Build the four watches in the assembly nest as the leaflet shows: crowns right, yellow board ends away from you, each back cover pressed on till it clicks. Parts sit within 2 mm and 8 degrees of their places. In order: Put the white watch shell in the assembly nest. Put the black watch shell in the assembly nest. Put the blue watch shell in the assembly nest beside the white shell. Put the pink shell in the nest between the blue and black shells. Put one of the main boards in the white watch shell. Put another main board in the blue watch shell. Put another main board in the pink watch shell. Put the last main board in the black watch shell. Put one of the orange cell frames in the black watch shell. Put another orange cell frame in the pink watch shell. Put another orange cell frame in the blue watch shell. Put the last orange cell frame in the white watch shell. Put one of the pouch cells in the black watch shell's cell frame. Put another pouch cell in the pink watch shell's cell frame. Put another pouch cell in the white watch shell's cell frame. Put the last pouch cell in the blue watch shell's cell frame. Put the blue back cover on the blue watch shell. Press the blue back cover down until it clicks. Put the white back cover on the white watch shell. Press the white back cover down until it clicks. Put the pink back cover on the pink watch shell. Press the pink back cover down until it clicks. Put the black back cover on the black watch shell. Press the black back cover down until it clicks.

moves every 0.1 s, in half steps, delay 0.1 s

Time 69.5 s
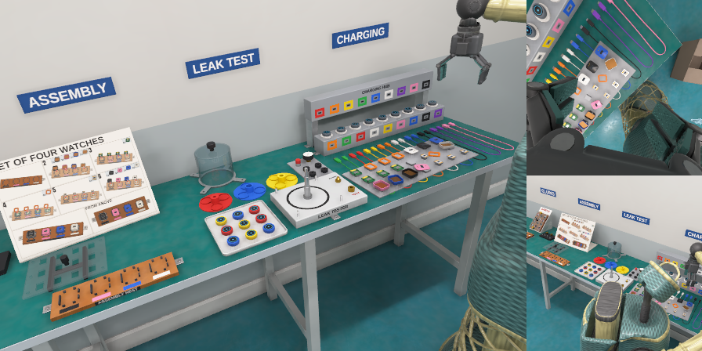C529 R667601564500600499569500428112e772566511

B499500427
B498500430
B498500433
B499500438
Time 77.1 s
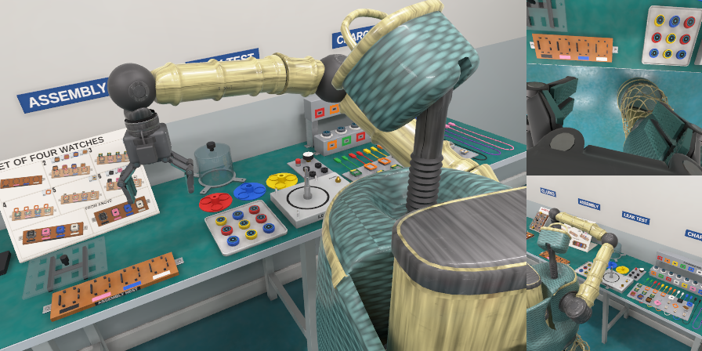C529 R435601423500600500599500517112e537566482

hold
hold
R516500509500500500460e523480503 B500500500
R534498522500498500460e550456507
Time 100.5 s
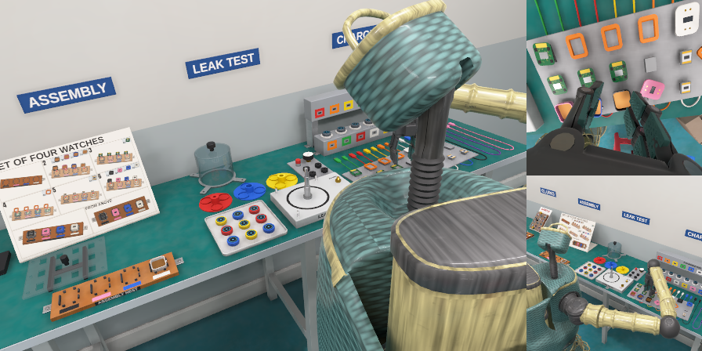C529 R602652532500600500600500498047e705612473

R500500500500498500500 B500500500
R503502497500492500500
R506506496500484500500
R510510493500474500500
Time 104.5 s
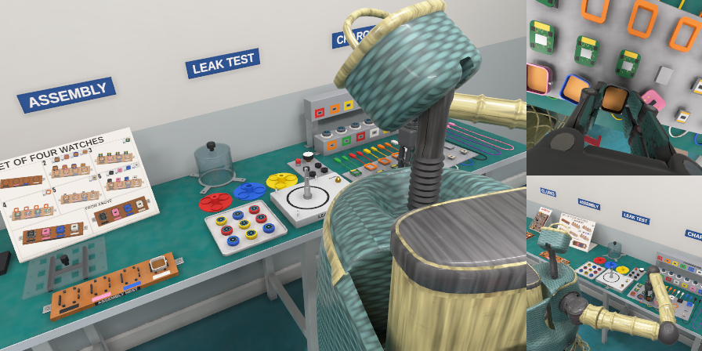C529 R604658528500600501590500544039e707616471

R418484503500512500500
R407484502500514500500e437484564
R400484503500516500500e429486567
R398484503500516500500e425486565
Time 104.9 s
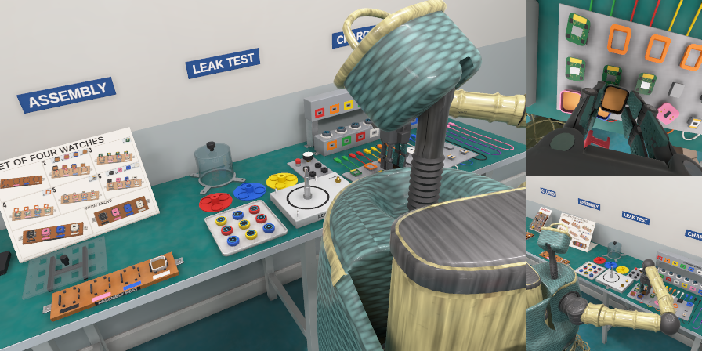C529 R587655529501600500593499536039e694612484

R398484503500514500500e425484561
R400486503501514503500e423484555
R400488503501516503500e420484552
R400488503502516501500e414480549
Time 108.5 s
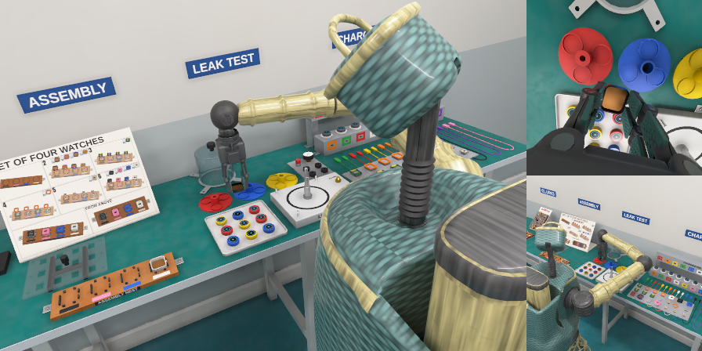C529 R454651506500600500595500531039e571601530

B500500579
R498498499 B500500575
R500498500500498500500 B500500572
B500500567
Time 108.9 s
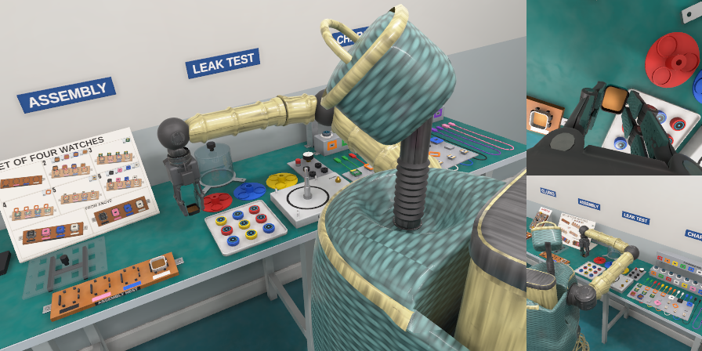C529 R424650479500600501585499553039e532601529

B500500561
B500500552
R502498501 B500500542
B500500532
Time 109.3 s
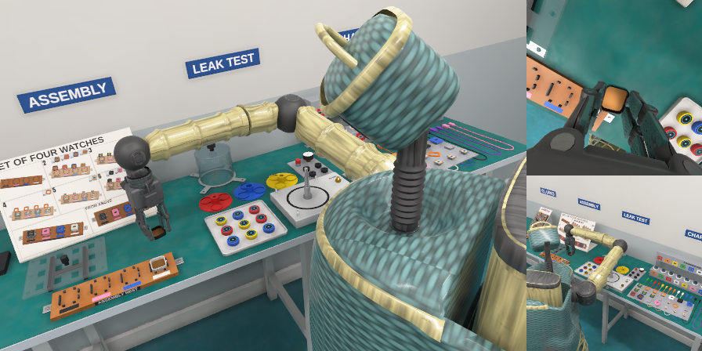C529 R407651456501600501575499566039e505601523

B500500520
R501500503 B500500509
R503500503500502500500
hold
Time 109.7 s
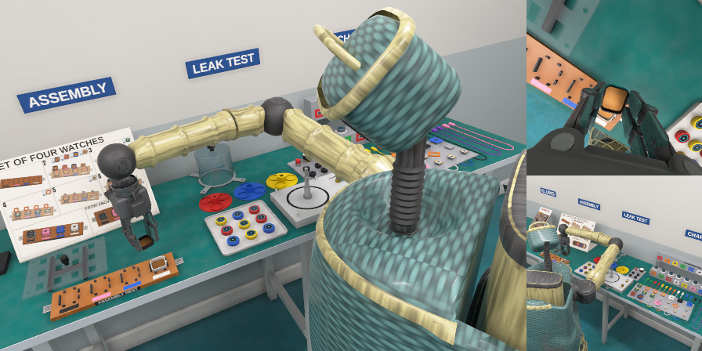C529 R403651451500600501573499568039e499601522

hold
hold
R484500486500504500500
R464500473500508500500
R438502453500514500500
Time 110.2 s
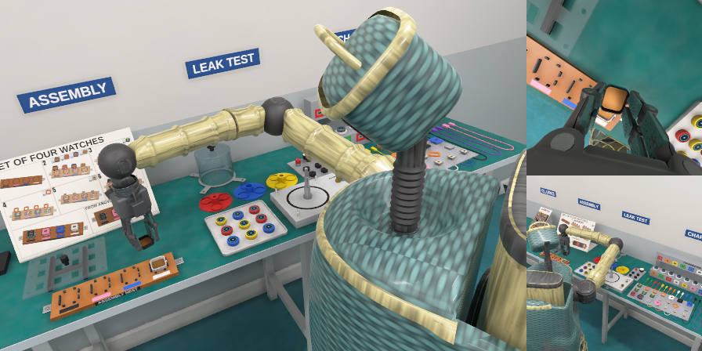C529 R401651450500600500575499566039e496601519

R420504438500518500500
R414510433502520501500
R412514432501520503500e422508424
R412520432501520503500
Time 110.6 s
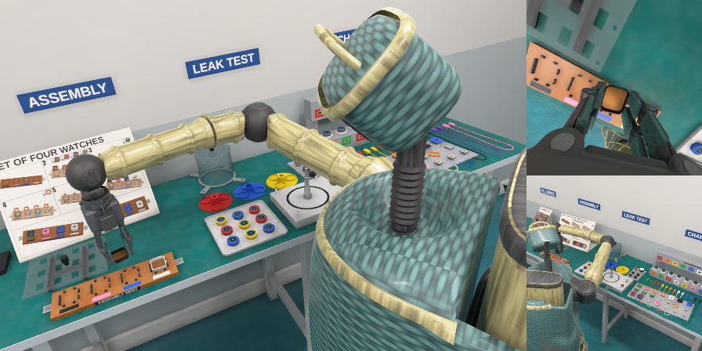C529 R384652437502600501583498556039e479601503

R415524436501520503500
R420526438501518503500
R429526444499516502500
R450520460499512502500
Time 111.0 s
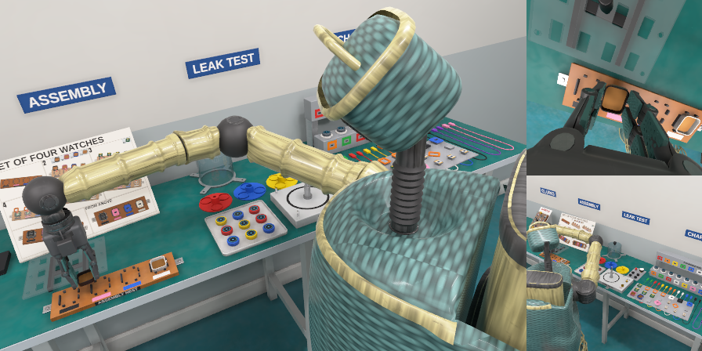C529 R366657424502600501590498544039e465603486

R472512479501508503500
R490504493
hold
hold
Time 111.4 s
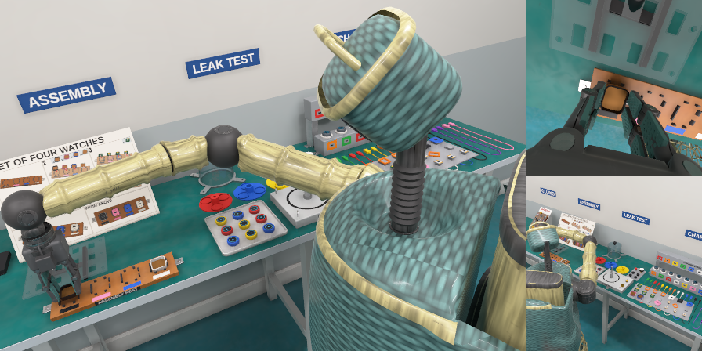C529 R361659420501600501592499539039e462604482

hold
R499504497
R498510499
R498512499498498499500
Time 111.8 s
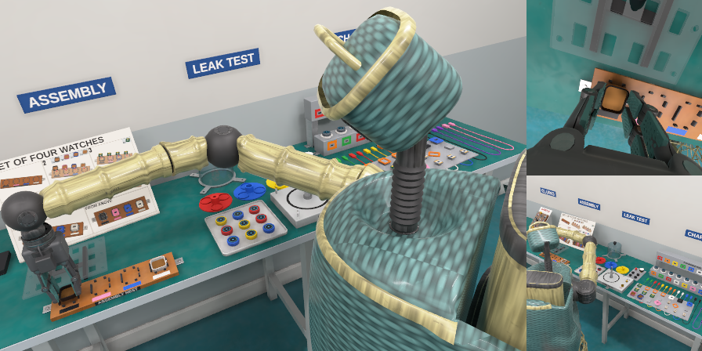C529 R361661419501600501592499539039e462605482

R501510498
R501508498
hold
R500506500
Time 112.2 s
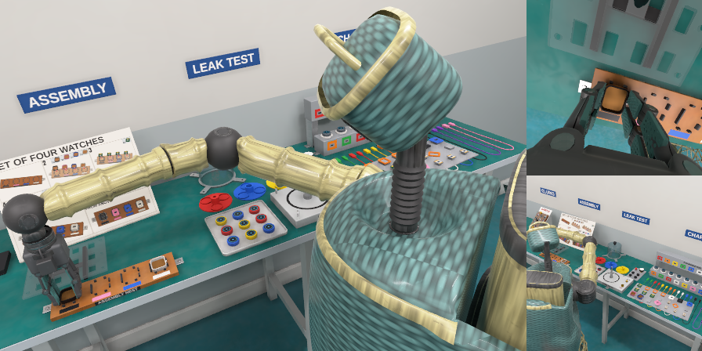C529 R360662419501600500592499540039e462605482

hold
hold
hold
R502500501500502500510
R502500501500502500506
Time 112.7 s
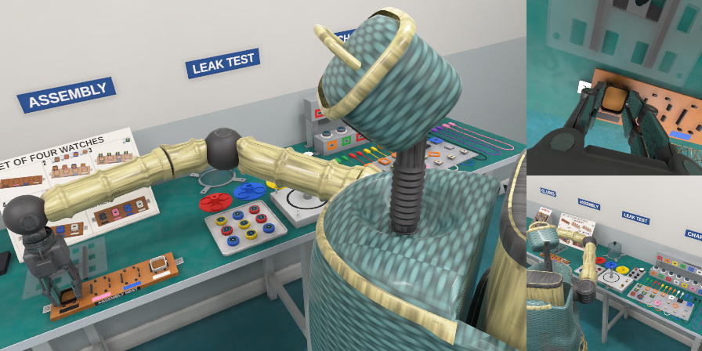C529 R360662419501600500592499540039e462606482

hold
hold
R499498497
hold
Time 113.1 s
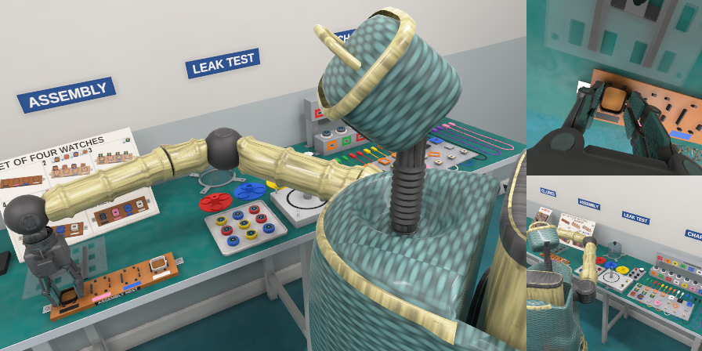C529 R361663419501600500592499539045e462606482

hold
hold
R505488504
R515478511500502500500
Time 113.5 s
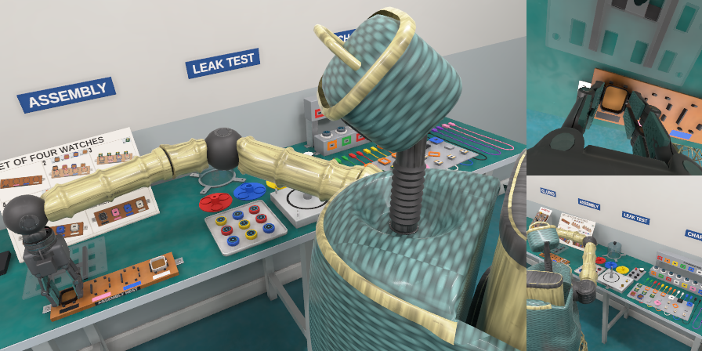C529 R361662419501600500592499539045e462605482

R532478525500506500500
R548486544500512500508
R567486561500516500500e555492577
R582482572500518500500e566492587
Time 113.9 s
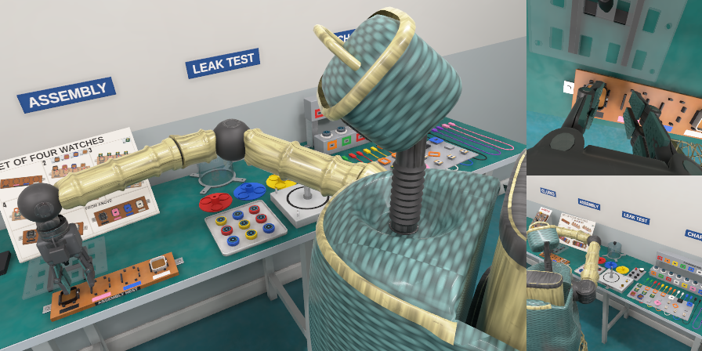C529 R371658428501600500595499532053e471603494

R592474578501520498500
R597468583499522497500
R598478585499522497500
R598492585499522497500
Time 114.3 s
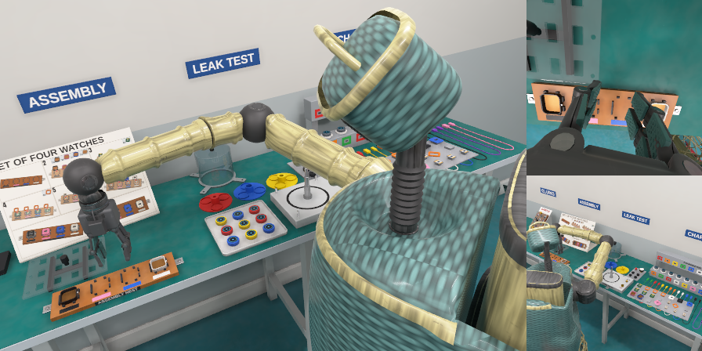C529 R391652445500600500599500517053e490599513

R598500585501522498500e599500577
R600500586501524498500e606508576
R600498586499524497500
R598498585499522497500
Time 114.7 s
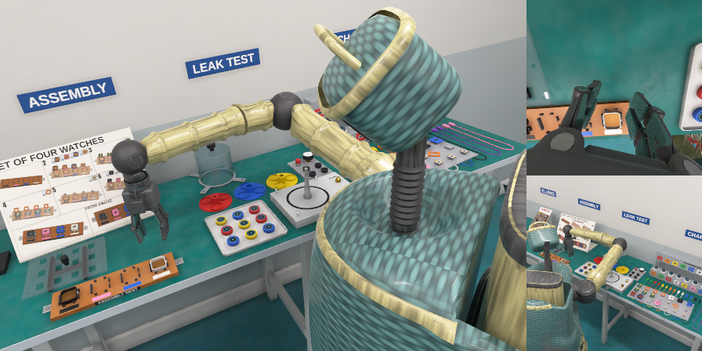C529 R415652466500600500600500498053e512599529

R598496585501522498500
R598496585501522498500e615504547
R598496585499522497500e616514543
R596498584499522497500e619516538
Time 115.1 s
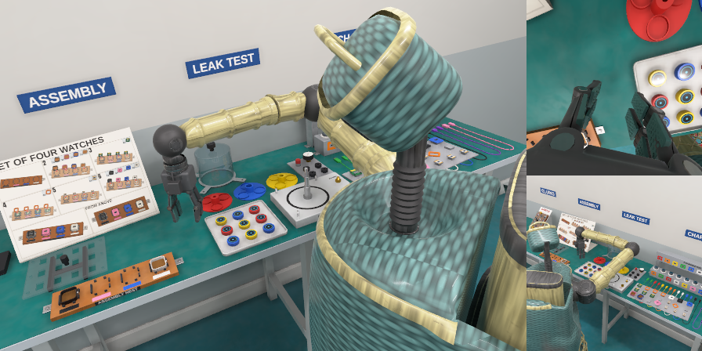C529 R434652481500600500599500483053e538601540

R595498582501522498500e620510530
R591500576501520498500e613512522
R578500566499518497500e598514515
R562502556499516497500
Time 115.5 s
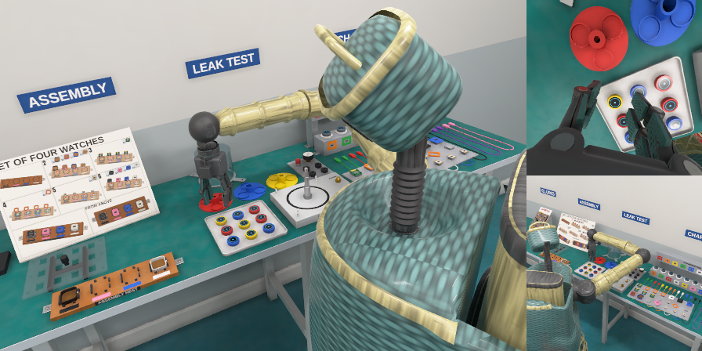C529 R455652499500600499595499467053e562604545

R542502538501510498500
R523500521501506498500
R510500507
R502500501
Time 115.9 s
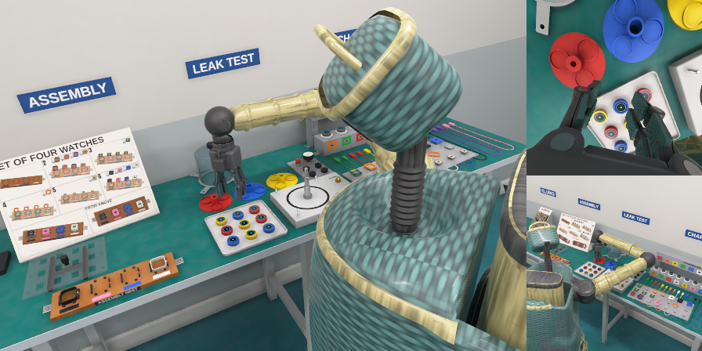C529 R460652503501600499593499464053e571604546

hold
hold
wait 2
B500500498
B500500490
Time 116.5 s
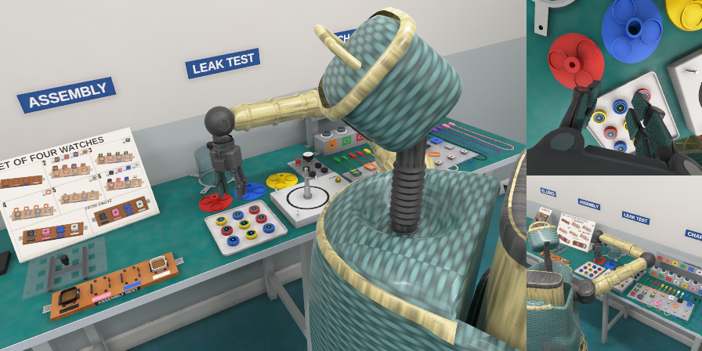C529 R460652503501600499593499464053e571604546

B500500479
R504498502 B500500467
B500500456
B500500447
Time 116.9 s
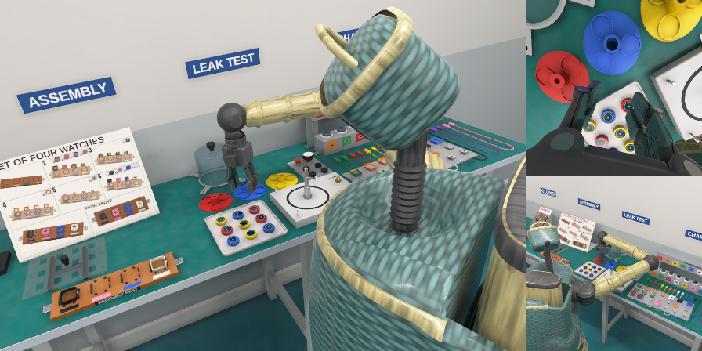C529 R474652512501600499589498455053e588604543

B500500439
R501500498 B500500432
R503500499 B500500427
B500500424
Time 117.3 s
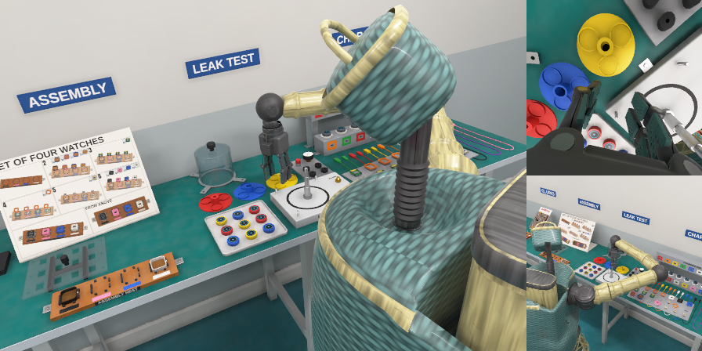C529 R510652526501600499577499436053e624604533

R500498500 B500500421
B500500421
B500500423
B500500427
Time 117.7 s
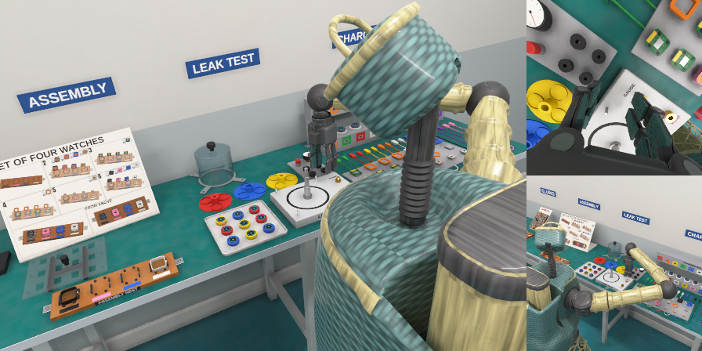C529 R545652532501600499562499421053e662604512

B500500432
B500500439
B500500447
R496500498 B500500456
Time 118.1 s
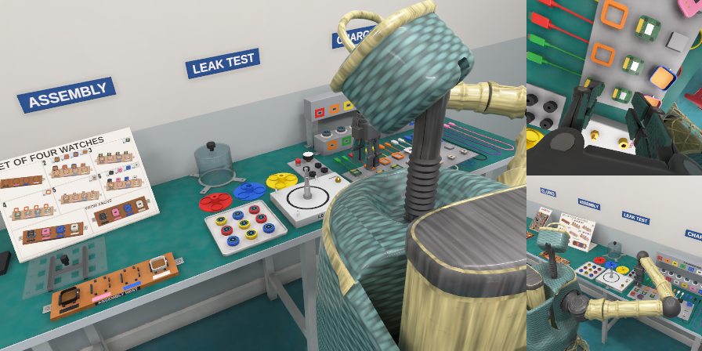C529 R577652531500600499546499411053e688604489

B500500466
B500500478
R497500501 B500500489
R495500502
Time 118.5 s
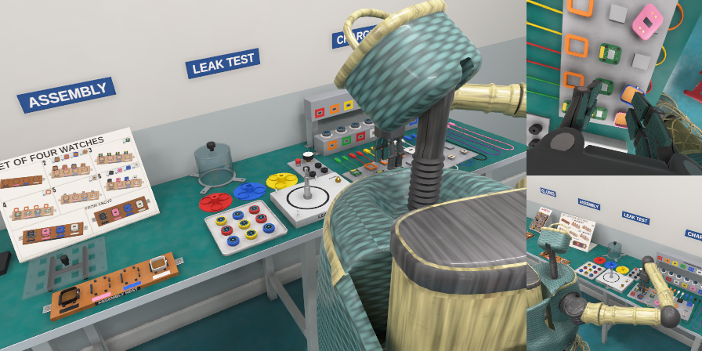C529 R589652529500600499539499408053e697604479

hold
hold
hold
R513516475500514500500
